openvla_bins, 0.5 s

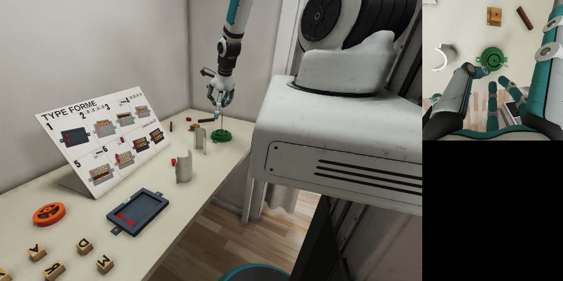R 38 -173 887, -11 67 74, 98 -4 18, 23, tips 0 -19 147, 113 -37 129, 12 16 147, -11 16 147, -113 -37 129. Base. Camera 1316, 2 -88 -47

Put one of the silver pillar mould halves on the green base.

106 164 86 193 45 101 37 128 128 128 128 128 128 128 128 128 128 128 128 128 128 128 128 128 128
